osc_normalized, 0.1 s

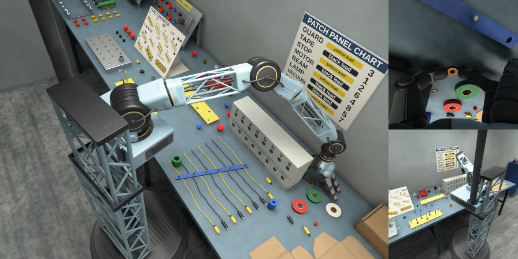R 641 -601 6, -12 -7 -99, 15 -99 5, 21, tips 0 -24 158, 30 122 160, 0 21 160, -30 123 158. Base. Camera -343 -671 1228, 49 43 -76, 71 -70 6

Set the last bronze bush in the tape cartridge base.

[0.000, 0.000, 0.000, 0.000, 0.000, 0.000, 0.82, 0.000, 0.010, -0.001, 0.000, 0.000, 0.000, 0.000, -0.016, 0.000, 0.000, 0.000, 0.000, 0.000, 0.000, 0.000]
